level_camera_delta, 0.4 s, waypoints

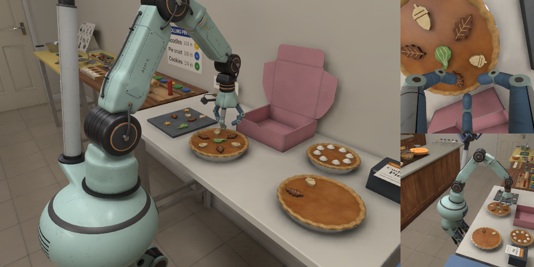R 101 491 1048, 1 100 0, 35 -1 94, 41, tips 0 -29 132, 24 14 132, -25 14 132. Base. Camera 564, 0 45 89, 100 1 0

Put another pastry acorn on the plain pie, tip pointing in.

R435507633501498501501t500500500i500500500m500500500 B500500500
